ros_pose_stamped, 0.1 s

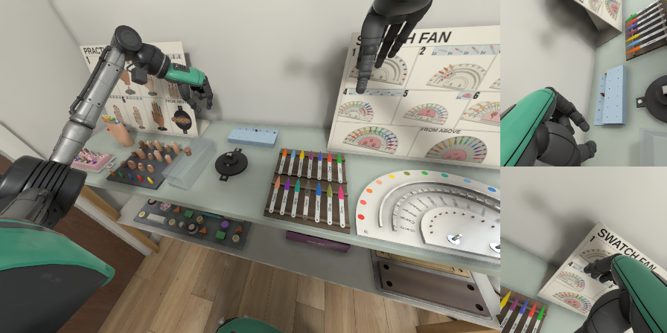R 602 4 257, 0 0 -100, 100 0 0, 96, tips 15 -12 123, 21 106 124, 4 106 125, -13 107 122, -28 104 102. L 591 404 143, 18 4 -98, -62 78 -9, 6, tips 15 -32 124, 15 -62 126, 6 -44 74, -10 -40 66, -22 -40 59. Camera 181 37 404, 61 35 -71, 40 -91 -10
right_pose: {position: {x: 0.6018, y: 0.0044, z: 0.2568}, orientation: {x: 0.707, y: 0.707, z: 0.000, w: 0.000}}
right_gripper: {position: 0.0960}
right_thumb: {thumb_x: 0.0150, thumb_y: -0.0120, thumb_z: 0.1231}
right_index: {index_x: 0.0211, index_y: 0.1056, index_z: 0.1242}
right_middle: {middle_x: 0.0040, middle_y: 0.1063, middle_z: 0.1253}
right_ring: {ring_x: -0.0125, ring_y: 0.1067, ring_z: 0.1216}
right_little: {little_x: -0.0281, little_y: 0.1043, little_z: 0.1022}
left_pose: {position: {x: 0.5910, y: 0.4037, z: 0.1431}, orientation: {x: -0.334, y: 0.938, z: -0.014, w: 0.093}}
left_gripper: {position: 0.0058}
left_thumb: {thumb_x: 0.0147, thumb_y: -0.0318, thumb_z: 0.1244}
left_index: {index_x: 0.0154, index_y: -0.0617, index_z: 0.1258}
left_middle: {middle_x: 0.0063, middle_y: -0.0436, middle_z: 0.0741}
left_ring: {ring_x: -0.0098, ring_y: -0.0399, ring_z: 0.0658}
left_little: {little_x: -0.0215, little_y: -0.0396, little_z: 0.0592}

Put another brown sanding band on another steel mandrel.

right_pose: {position: {x: 0.6018, y: 0.0038, z: 0.2567}, orientation: {x: 0.708, y: 0.707, z: 0.000, w: 0.000}}
left_pose: {position: {x: 0.6282, y: 0.3549, z: 0.1416}, orientation: {x: -0.250, y: 0.963, z: -0.022, w: 0.095}}
left_thumb: {thumb_x: 0.0148, thumb_y: -0.0318, thumb_z: 0.1243}
left_index: {index_x: 0.0153, index_y: -0.0617, index_z: 0.1257}
left_middle: {middle_x: 0.0063, middle_y: -0.0436, middle_z: 0.0735}
left_ring: {ring_x: -0.0098, ring_y: -0.0398, ring_z: 0.0658}
left_little: {little_x: -0.0213, little_y: -0.0396, little_z: 0.0593}
